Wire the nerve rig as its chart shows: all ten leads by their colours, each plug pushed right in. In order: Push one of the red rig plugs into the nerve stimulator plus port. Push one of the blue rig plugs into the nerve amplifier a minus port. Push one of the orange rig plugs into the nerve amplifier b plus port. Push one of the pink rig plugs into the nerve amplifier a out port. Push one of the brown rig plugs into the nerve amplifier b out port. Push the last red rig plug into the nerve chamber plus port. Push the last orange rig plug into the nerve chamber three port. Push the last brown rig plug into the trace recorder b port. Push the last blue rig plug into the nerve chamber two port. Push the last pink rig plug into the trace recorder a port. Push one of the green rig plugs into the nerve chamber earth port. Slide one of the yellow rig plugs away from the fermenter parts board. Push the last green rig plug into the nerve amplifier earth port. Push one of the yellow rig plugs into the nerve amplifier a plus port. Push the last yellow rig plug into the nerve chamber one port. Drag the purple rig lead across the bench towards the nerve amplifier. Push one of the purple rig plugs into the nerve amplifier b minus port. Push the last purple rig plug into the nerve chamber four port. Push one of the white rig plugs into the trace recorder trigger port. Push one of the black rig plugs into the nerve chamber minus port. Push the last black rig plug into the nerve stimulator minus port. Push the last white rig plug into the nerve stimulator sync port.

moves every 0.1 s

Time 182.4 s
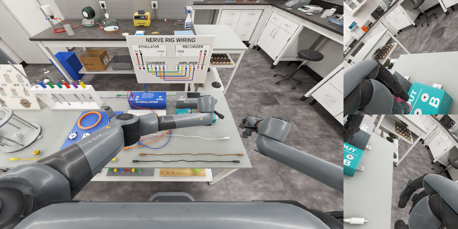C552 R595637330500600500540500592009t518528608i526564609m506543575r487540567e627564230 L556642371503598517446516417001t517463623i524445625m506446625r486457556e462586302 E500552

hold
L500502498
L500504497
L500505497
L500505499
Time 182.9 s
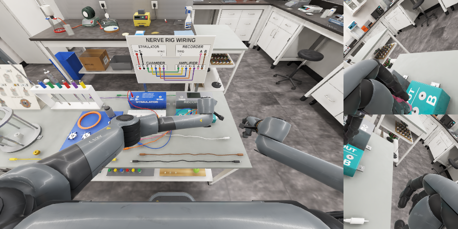C552 R595637330500600500540500592009t518528608i526564609m506543575r487540567e627564230 L556643370503598518446516417001t517463623i524445625m506446625r486457556e462586301 E500552

L500506500
L500506501
L500506501
L500505500
L499505499t503478491i499513494m500511494
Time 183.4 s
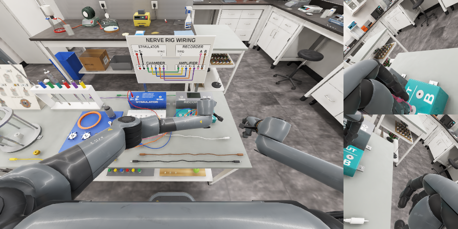C552 R595637330500600500540500592009t518528608i526564609m506543575r487540567e627564230 L556646370503598518446516417001t517463623i524445625m506446624r486457556e463587300 E500552

Lt503476490i499515494m500512494
L499503500t504473488i499517493m500513493
Lt504472487m500514493
hold
L499504500
L499506500
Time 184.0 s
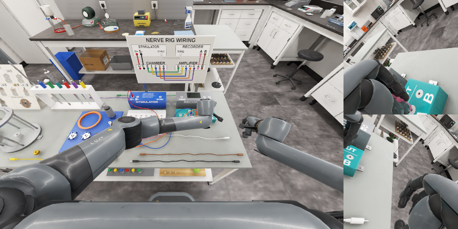C552 R595637330500600500540500592009t518528608i526564609m506543575r487540567e627564230 L556646370503598518447517417000t517462623i524445625m506447624r486457556e463588300 E500552

L498508499
L498508499
L497511499
L497513499
L497514500
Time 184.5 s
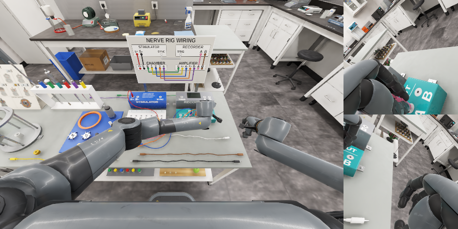C552 R595637330500600500540500592009t518528608i526564609m506543575r487540567e627564231 L556647371504598519446518417000t517461623i524444625m506447624r486457556e463589300 E500552

L497516500
L498516500
L498516500
L499516500
hold
